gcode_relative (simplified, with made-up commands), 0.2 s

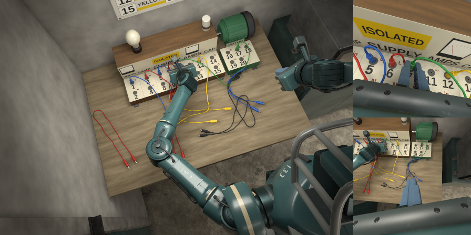R 400 -41 1260, 53 8 -84, 26 -96 7, 0. L 708 212 937, 76 -1 -65, -1 -100 1, 11. Base. Camera 80 329 2051, 34 -3 -94, -30 -95 -8

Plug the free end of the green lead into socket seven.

T1 G91 G1 X0.0 Y0.0 Z0.0 A0.0 B0.0 C0.0 S0.3
T2 G91 G1 X-0.9 Y1.2 Z-7.5 A0.1 B0.7 C0.0 S0.0
